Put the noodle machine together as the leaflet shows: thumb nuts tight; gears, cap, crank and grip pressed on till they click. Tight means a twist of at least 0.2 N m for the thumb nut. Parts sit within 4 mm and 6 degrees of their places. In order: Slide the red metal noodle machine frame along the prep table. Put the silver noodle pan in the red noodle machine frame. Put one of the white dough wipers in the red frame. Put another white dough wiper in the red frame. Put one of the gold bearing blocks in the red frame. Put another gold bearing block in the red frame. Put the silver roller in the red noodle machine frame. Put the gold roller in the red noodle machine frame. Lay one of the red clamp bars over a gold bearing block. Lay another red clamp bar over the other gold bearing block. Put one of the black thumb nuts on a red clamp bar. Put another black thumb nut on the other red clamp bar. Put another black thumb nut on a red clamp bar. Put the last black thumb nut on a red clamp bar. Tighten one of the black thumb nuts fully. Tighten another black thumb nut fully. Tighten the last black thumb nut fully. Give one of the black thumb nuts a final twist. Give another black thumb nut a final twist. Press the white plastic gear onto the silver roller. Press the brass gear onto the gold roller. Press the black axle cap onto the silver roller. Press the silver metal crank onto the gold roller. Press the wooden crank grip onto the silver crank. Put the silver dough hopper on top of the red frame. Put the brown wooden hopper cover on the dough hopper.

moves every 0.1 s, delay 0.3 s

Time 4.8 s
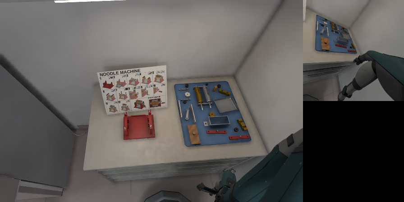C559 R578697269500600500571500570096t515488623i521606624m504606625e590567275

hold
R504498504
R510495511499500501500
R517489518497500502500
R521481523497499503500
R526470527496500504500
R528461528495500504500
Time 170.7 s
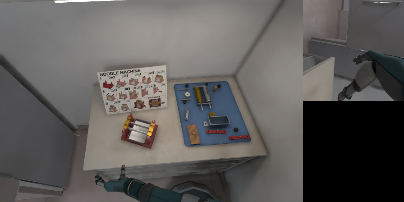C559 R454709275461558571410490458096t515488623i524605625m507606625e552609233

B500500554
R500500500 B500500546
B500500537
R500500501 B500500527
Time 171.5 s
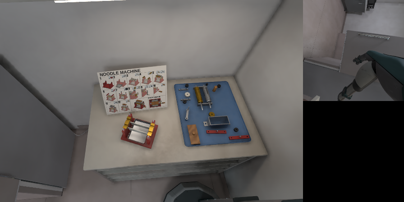C559 R444709237443558558424490436096t515488623i524605625m507606625e550609222

B535500499
B548500499
B556500500
B560500500
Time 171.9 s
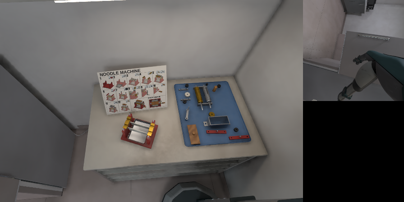C559 R434709236443558558424490436096t515488623i524605625m507606625e542609221

B560500500
B556500500
B546500500
R501499501500500500500 B533500500
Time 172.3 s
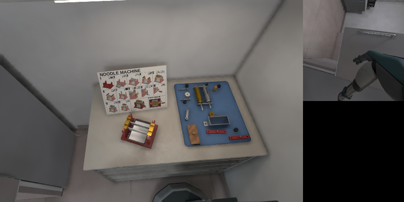C559 R413709235443558558424490436096t515488623i524605625m507606625e518609220

B518500500
B506500497
B500500491
B499500481
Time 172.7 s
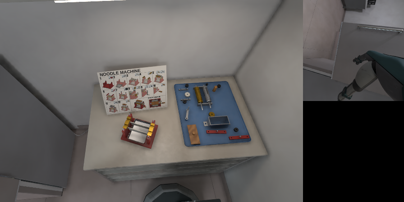C559 R397709234444559558424491436096t515488623i524605625m507606625e504609219

B499500470
B500500460
R501500501 B500500452
B500500444
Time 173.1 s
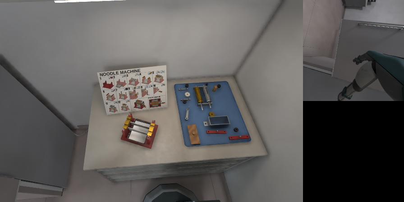C559 R399709243447558562420491441096t515488623i524605625m507606625e504609221

R500500501 B500500437
R500499501500500500500 B500500430
B500500425
B500500421
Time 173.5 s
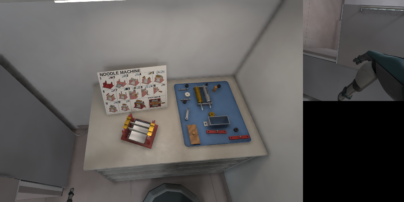C559 R404709264457558569412491453096t515488623i524605625m507606625e505609228

B500500418
B500500416
B500500415
R501500500 B500500415
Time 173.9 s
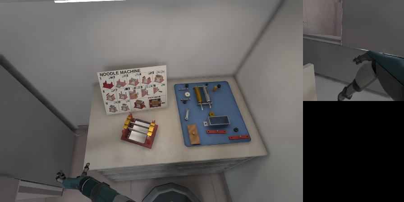C559 R418709295473558577404491474096t515488623i524605625m507606625e508609237

B500500417
B500500420
B500500424
B500500429
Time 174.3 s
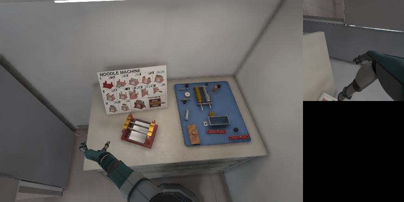C559 R441709323493558581400491498096t515488623i524605625m507606625e514609245

B500500435
R500500500 B500500443
B500500451
B500500459
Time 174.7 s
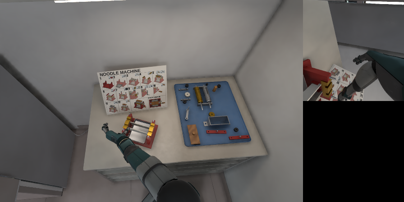C559 R465709343510558581402491519096t515488623i524605625m507606625e520609251

R500500500 B500500468
B500500478
R499500500 B500500489
R499500499
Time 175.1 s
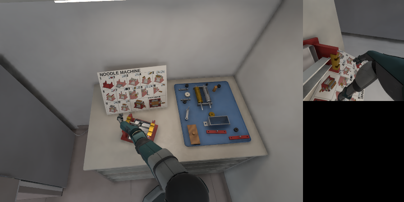C559 R482709352520558579405491531096t515488623i524605625m507606625e525609254

hold
hold
hold
hold
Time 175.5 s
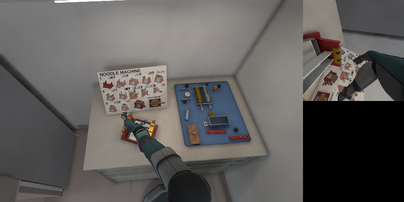C559 R484709353521558578406490532096t515488623i524605625m507606625e525609254

R507499509493507508500t500517502i500488501m500488500
R514498519486515516500
R523498529484521520500t500515501i500488500m500488500
R531499535484524521500t500510500i500491500m500488500
R542500541484528523500t500510500i500489500m500488500
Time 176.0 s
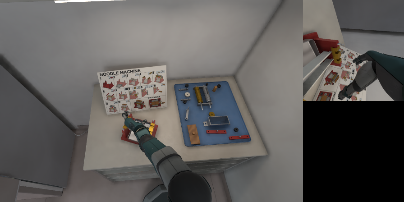C559 R487709357522571567413482547077t515502625i524593626m507596625e526609255

R552501547484531525500t500511500i500489500m500488500
R560502548485534525500t500504500i500490500m500493500
R565503547487535525500t500502500i500496500m500495500
R569504543489535525500t500502500i500497500m500496500
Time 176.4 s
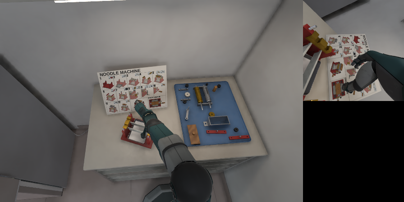C559 R502710371518588543442474577055t515512625i524582626m507583625e529612263

R572505540491535524500t500504499i500498499m500497499
R574506535492534523500t500502500i500499500m500498500
R576506531493534522500t500505499i500497499m500497499
R577507527494534522500t500499500i500501500m500500501
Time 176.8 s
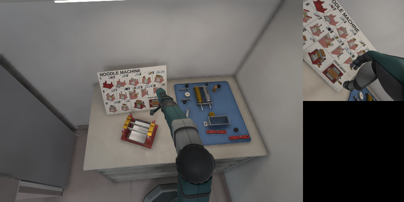C559 R527712389499598522496478598046t515516625i523577626m507578625e535618276

R579508523496535521500t500499500
R579509519497534521500m500501500
R579510515497535520500
R579511511498535520500
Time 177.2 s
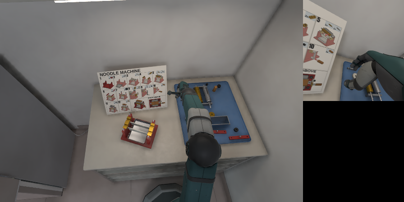C559 R557715400477596518548495588044t515517624i523576625m507577626e546627286

R577513508499535519500
R572514505499533518500
R564515503499531517500
R552516501500529515500
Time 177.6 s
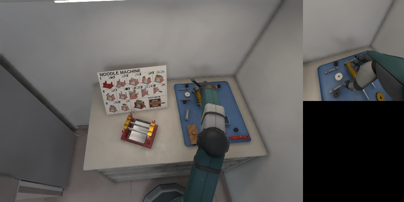C559 R587719406462587530582518554045t515517624i523577625m507577625e558638294

R540518500500525514500
R524518501500518510500
R510517503500511506500
R503511502500505503500
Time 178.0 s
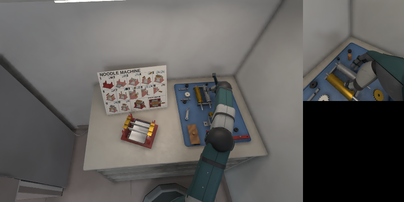C559 R610726408458578547590541513045t515517624i523577625m507577625e568650299

hold
hold
hold
R498509503501501501500
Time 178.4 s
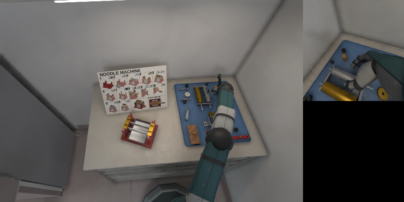C559 R611730409458576550589544507045t515517624i523577625m507577625e570655301

R497519507501502502500
R495527509501502502500
R494529509
R494525507500501501500
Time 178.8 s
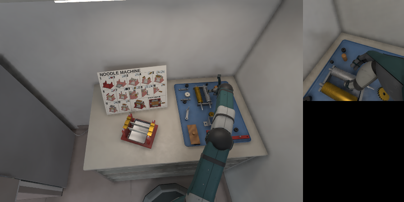C559 R610733410458575551589545506045t515517624i523577625m507577625e570658302

R495519506
R497510503
R499503501
hold
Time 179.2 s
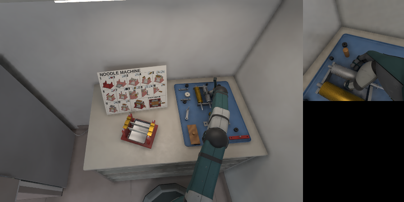C559 R608744414458575552588547505045t515517624i523577625m507577625e570666305

R500501500500500500500t500505500i500495500m500496501
hold
Rt500505500m500496500
Rt500505500i500496500m500495500
Rt500504500i500496500m500494500
